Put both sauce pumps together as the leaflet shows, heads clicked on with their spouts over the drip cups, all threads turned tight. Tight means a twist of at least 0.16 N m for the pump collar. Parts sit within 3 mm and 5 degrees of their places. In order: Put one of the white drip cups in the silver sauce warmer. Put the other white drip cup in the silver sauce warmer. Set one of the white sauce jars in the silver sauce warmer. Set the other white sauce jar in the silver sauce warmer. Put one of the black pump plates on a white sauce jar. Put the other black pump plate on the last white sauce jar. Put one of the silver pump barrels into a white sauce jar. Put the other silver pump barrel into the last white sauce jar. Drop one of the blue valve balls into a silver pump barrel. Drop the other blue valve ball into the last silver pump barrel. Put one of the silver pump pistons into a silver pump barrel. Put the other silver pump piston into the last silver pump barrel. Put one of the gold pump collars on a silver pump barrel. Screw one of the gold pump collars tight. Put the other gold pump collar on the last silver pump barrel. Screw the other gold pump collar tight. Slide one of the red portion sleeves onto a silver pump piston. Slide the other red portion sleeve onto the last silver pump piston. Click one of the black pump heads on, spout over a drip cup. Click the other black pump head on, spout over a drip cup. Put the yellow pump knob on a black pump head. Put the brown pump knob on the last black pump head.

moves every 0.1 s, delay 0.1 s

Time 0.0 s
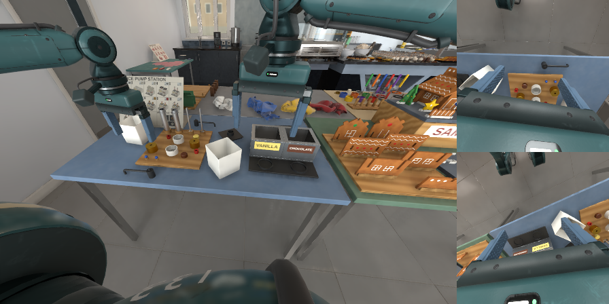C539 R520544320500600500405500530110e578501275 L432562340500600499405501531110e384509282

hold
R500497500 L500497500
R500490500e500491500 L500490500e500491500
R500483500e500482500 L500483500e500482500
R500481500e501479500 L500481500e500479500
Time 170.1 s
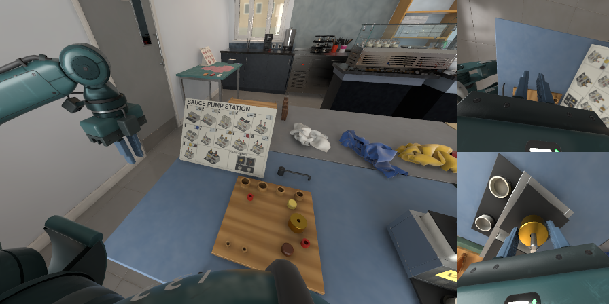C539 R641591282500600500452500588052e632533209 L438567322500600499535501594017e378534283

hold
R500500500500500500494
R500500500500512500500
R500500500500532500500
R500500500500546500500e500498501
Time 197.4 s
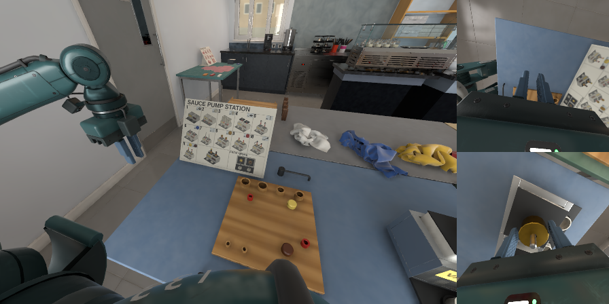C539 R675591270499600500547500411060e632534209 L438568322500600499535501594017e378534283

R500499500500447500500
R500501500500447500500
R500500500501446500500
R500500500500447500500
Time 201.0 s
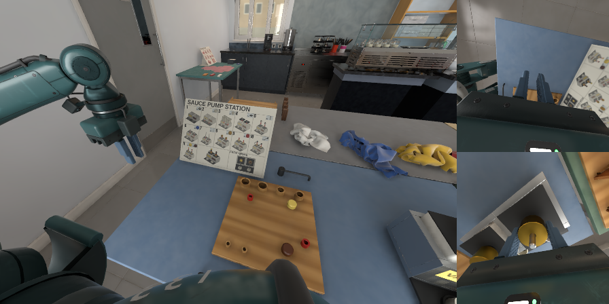C539 R675591270500600500561500421052e633535209 L438568322501600499535500594017e378534283

R500501500500553501500e499496500
R500501500500554500500
R500500500501554500500
R500500500501553500500
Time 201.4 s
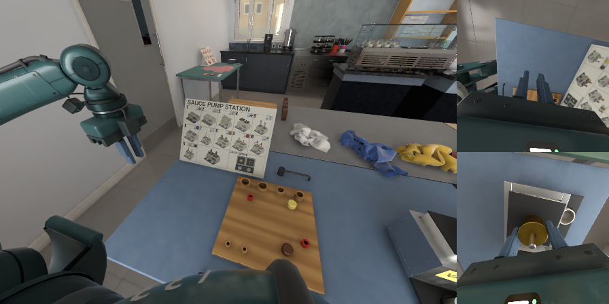C539 R675591270500600500496500400052e633534209 L438568322501600499535500594017e378534283

R500501500500553500500
R500501500500553500500
R500500500500553500500
R500500500500554500500
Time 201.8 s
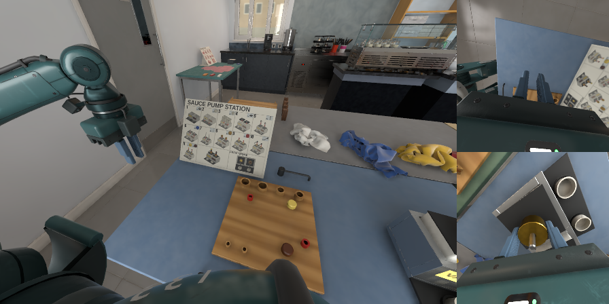C539 R675591270500600500426500433052e633535209 L438568322500600499535501594017e378534283

R500500500500554500500e500498501
R500500500500553500500
R500500500500549500500
R500500500500532500500
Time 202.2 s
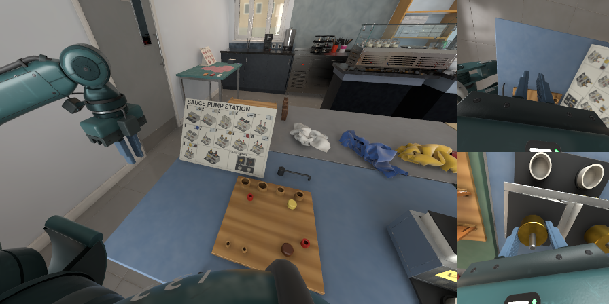C539 R675591270500600500401500513052e632534209 L438568322500600499535501594017e378534283

hold
R500500500500502500500
hold
R500500500500500500510
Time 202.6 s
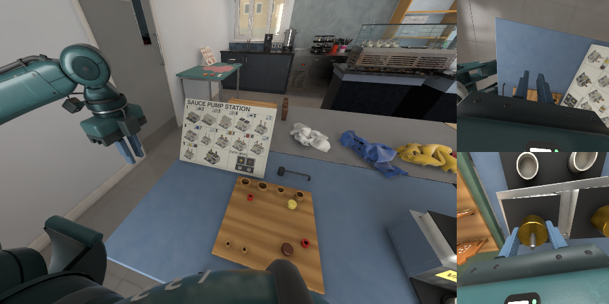C539 R675591270500600500403500524052e633534209 L438568322500600499535500594017e378534283

R500500500500500500509
hold
hold
R500500500500496500500
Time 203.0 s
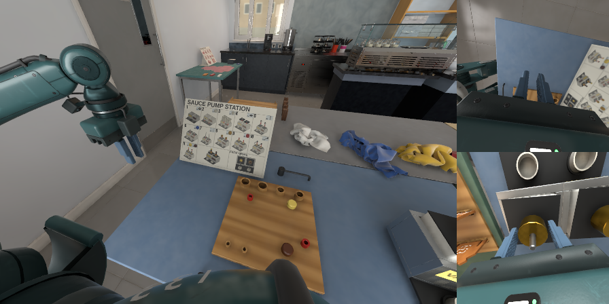C539 R675591270500600500403500524061e633534209 L438568322500600499535500594017e378534283

R500500500500478500500
R500500500500458500500
R500500500500449500500e500498501
R500500500500447500500
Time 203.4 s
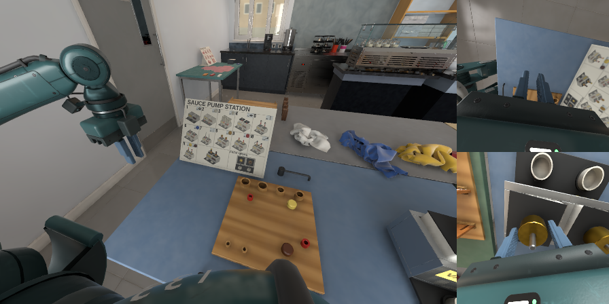C539 R675591270500600499402500483061e633535209 L438568322500600499535501594017e378534283

R500500501501446500500
R500500500501446500500
R500500500500447499500
R500500500500447499500
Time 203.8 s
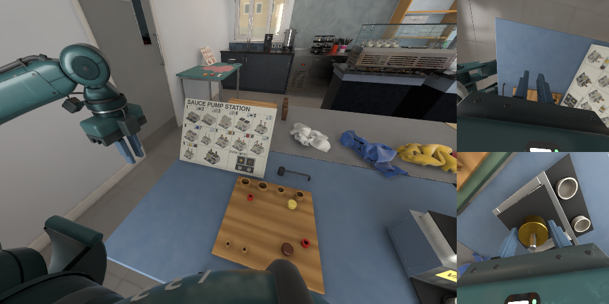C539 R675591270499600500443500418061e633534209 L438567322500600499535501594017e378534283

R500500500500447500500e500498501
R500500500500447500500
R500500500500447500500
R500501500500447500500
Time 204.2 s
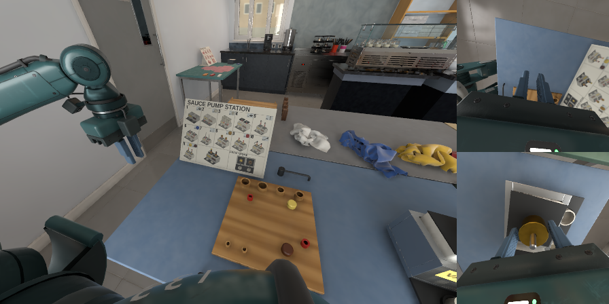C539 R675591270500600500518500402061e633534209 L438568322500600499535500594017e378534283

R500500500500446500500
R500500500500446500500
R500500500501446500500e500499500
R500500500501447500500
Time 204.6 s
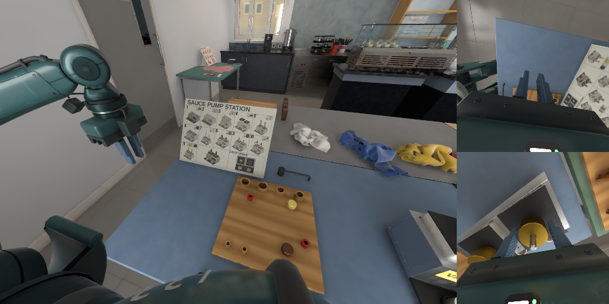C539 R675591270499600500583500444061e633535209 L438568322500600499535501594017e378534283

R500499500500447499500
R500500500500447499500
R500500500500446500500
R500501500500446500500e499496500
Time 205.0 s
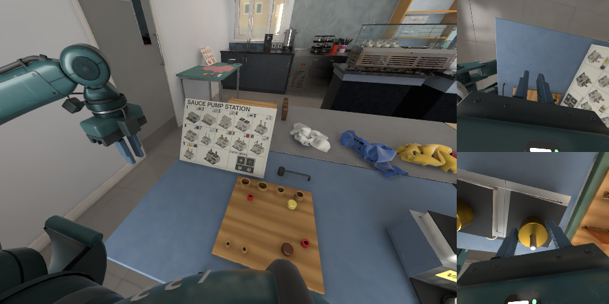C539 R675591270500600500598500520061e633535209 L438568322500600499535501594017e378534283

R500500500500447500500
R500499500500447500500
R500500500500447500500
R500501500500446500500
